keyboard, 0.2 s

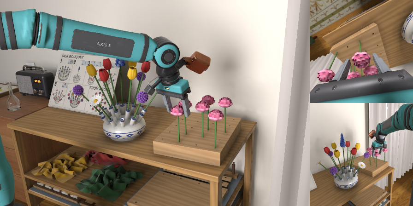R 59 397 1025, 19 96 22, -74 0 67, 66. Base. Camera 570, -2 34 94, 100 6 0

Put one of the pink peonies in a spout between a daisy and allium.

-
